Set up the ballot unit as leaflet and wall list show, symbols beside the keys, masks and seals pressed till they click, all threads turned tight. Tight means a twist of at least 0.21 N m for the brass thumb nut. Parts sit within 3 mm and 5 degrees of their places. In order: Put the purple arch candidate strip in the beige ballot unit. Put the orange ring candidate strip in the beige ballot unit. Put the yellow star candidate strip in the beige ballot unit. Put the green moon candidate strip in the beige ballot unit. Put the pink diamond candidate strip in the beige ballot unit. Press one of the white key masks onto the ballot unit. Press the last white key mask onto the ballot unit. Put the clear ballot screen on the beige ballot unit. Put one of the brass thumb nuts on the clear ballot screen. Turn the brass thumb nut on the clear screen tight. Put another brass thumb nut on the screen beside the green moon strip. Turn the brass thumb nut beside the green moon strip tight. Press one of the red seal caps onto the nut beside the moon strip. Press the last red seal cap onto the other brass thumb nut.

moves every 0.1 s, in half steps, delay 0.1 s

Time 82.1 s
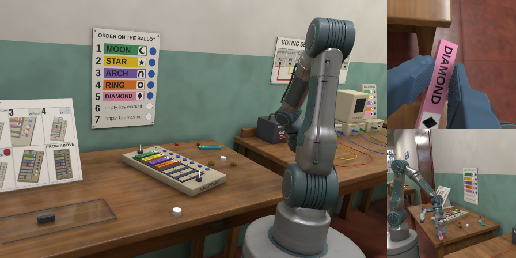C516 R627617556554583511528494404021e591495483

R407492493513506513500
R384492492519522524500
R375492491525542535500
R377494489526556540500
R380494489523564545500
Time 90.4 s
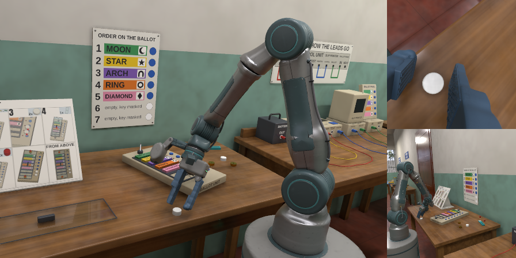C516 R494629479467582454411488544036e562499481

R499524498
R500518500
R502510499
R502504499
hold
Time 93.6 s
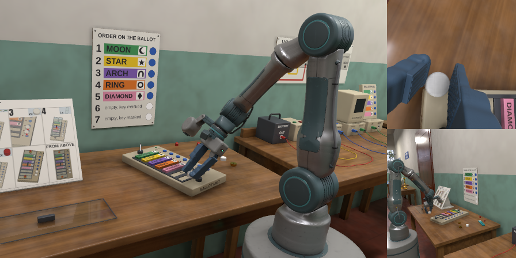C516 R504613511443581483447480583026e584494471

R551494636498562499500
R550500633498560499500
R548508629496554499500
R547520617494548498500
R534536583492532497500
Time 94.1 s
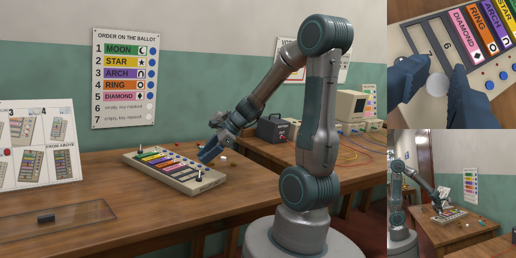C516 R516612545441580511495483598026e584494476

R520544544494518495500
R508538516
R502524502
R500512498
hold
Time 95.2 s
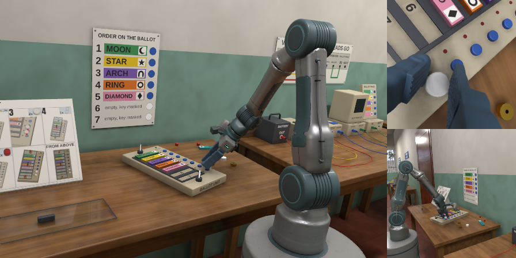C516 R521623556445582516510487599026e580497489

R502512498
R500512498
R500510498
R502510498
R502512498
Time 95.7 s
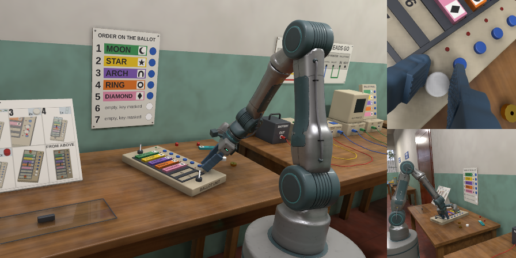C516 R521625556445582516510487599026e579498491

R502516498
hold
hold
R502508498
R502502498
R502496498
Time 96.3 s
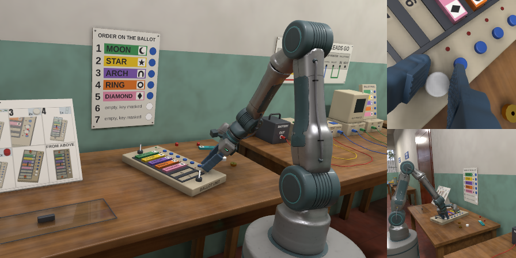C516 R521625556445582516510488599026e579498491

R502492498
R502490498
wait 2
R502492498
R502494498500500500510
R502496498500500500508
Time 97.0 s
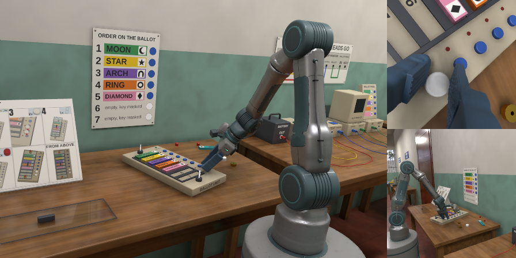C516 R521625556445582516510487599026e579498491

hold
R502498498
hold
R500496498
R500492500
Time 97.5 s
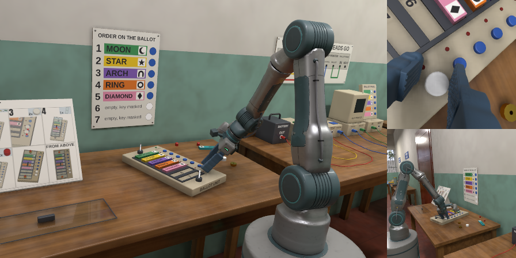C516 R521625556445582516510487599034e579498491

R500484500
R504476502502502500508
R508456516508506502500
R518442538512512502500
R533450576514522502500
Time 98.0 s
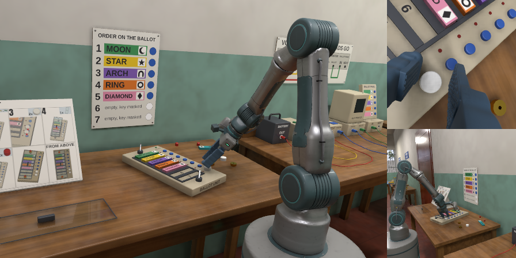C516 R523617560445581522514483598042e582496484

R546474605512532500500
R554494624508538500500
R556504623504538502500
R555512621501536504500
R555518619497534507500
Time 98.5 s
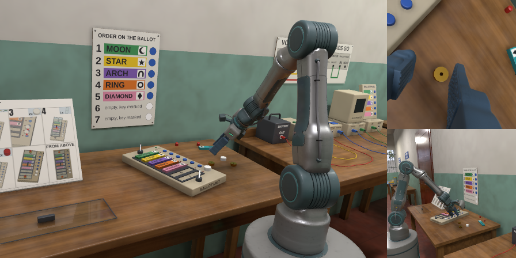C516 R534614586453579540539478590042e582498492

R551528612495530510500
R544536599493524511500
R529544568493516509500
R516542537496508504500
R507534512
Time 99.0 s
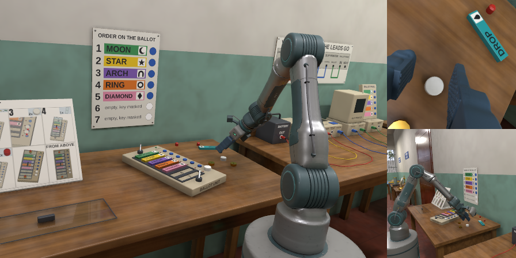C516 R544623610455578544557488581042e583506512

R502520503500502500500
R501508497
R500502496500500500500
hold
R499498498
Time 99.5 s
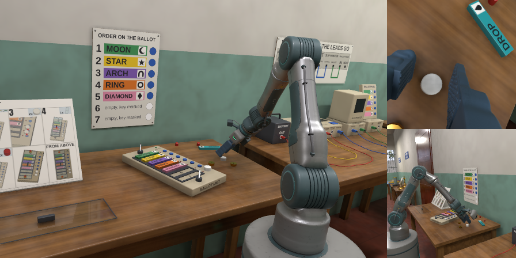C516 R545627610455578544558488581042e583508516

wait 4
R498498497
hold
hold
hold
R499506498500500500493
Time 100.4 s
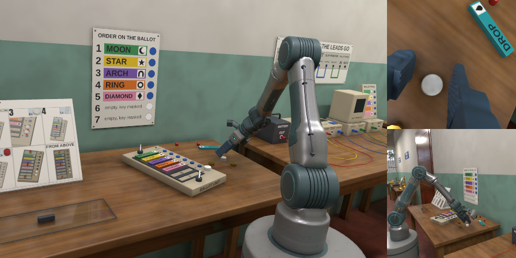C516 R545627610455578544558488581042e583509517

R499516498
R499524498
R499522498
R499516498
R499510498
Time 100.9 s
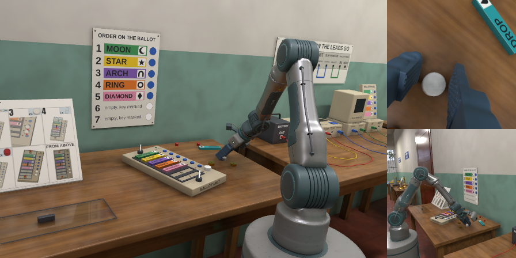C516 R544632611455578543558488581035e582510519

R501504497
R501500497
hold
hold
R499498498500500500465
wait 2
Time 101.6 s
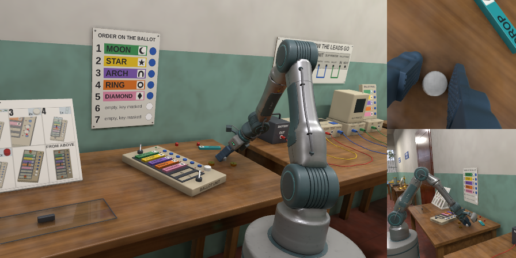C516 R545634611455578543558488581034e582511521

hold
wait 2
R499496498
R499490498
R501482497
R501470497
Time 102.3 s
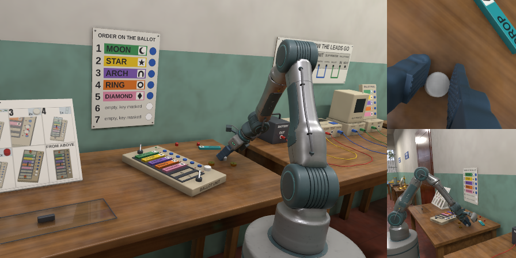C516 R544633611455578543558488581026e582510520

R501464497
R499466498
R499474498
R499484498
hold
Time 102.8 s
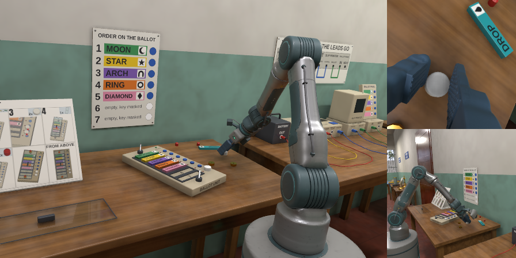C516 R544626611455578543558488581026e583508516

hold
hold
R501488497502500499500
R495474491503498498500
R478454466507492496500
R459444436510484494500
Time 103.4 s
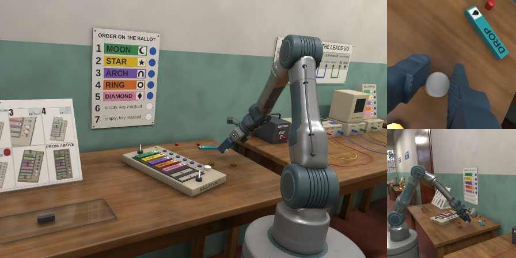C516 R544623610455578544558487581026e583507514

R439446406511476494500
R425462387506468495500
R420476379503462497500
R418486375500458500500
R418498373495456503500
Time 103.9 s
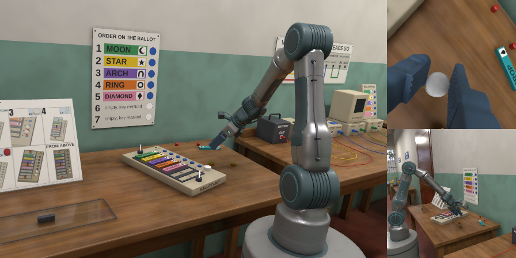C516 R527613585449577538535478591026e581498492

R424510381489456506500
R446530413486468505500
R470546447486482502500
R488542478492492500500
R496526492
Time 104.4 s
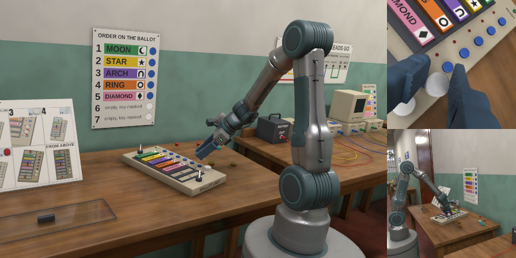C516 R514618564440578518511486598026e578498492

R502510498
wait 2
R500498498
hold
R500500498
R500502498
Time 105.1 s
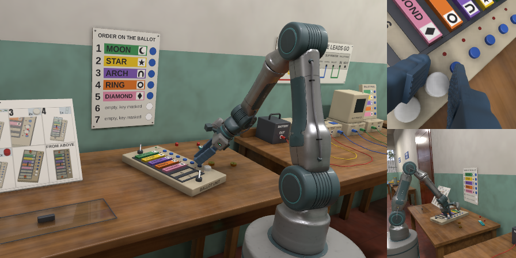C516 R513622563440578517510487599026e577499495

R500506498
R502508498
R502510498
R502510498
R500512498
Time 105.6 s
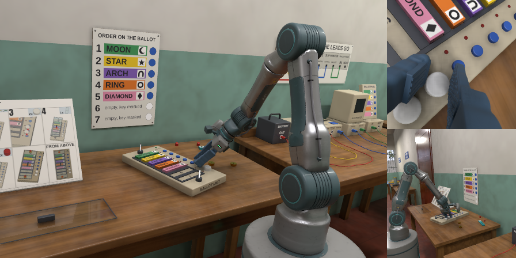C516 R513624563440578517510487599026e576500496

R500512498
R500510498
R500514498
hold
hold
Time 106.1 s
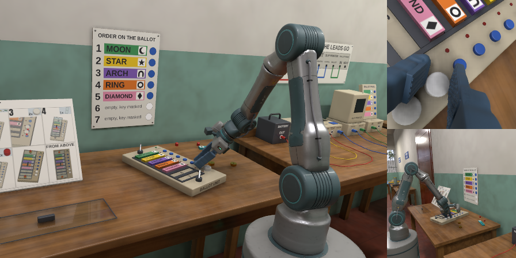C516 R513625563439578517510487599026e576500498

R500510498
R500506498
R500500498
R500492498
R500490498
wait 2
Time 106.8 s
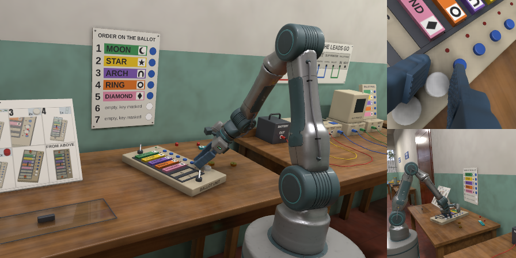C516 R513625563440578517510487599026e576500497

R500492498
R500494498500500502510
R500494498500500502508
hold
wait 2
R500496498
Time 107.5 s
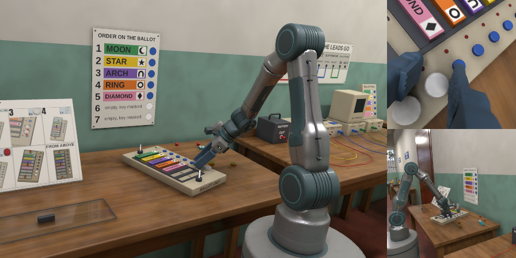C516 R513625563439578517510487599034e576500497

R500490498
R502478498
R498466494502498500492
R476452476506492500500
R449446449512486498500
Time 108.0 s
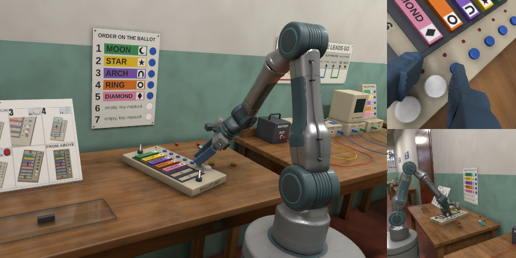C516 R513620562439578517509486599029e577499494

R425454423514482495500
R412472406513480491500
R404486402509478491500
R403494401508478491500
R402496401507478496500
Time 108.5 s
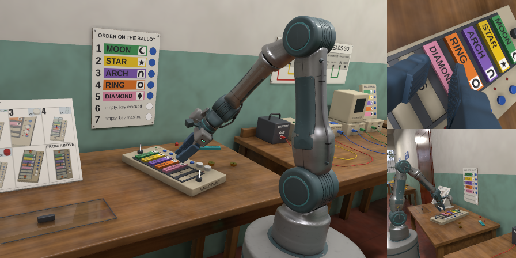C516 R492612542442580515492476597026e576496481

R403498400505478497500
R405500399503478497500
R404500398501480498500
R402500398500480500500
R403500400499480502500
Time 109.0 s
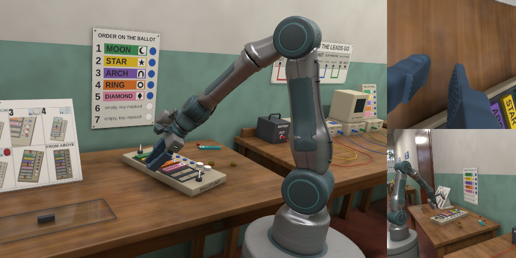C516 R468613516443582508474473593026e568497477

R402500400497482501500
R402500399496484503500
R402500397496484502500
R403502398495486504500
R403502399495486504500
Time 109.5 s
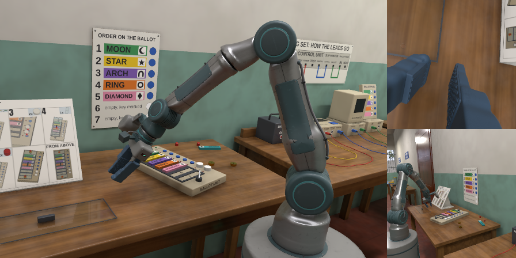C516 R443614491442581499461473588026e554501474

R403504400495488504500
R402506399494488501500
R404512402493488500500
R407518404493488500500
R414526412493490499500
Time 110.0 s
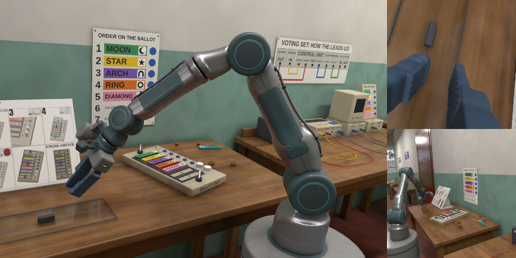C516 R418617466442581489452477585026e536509468

R434532432496492499500
R459538456497494500500
R483532480
R495522493
R500508500
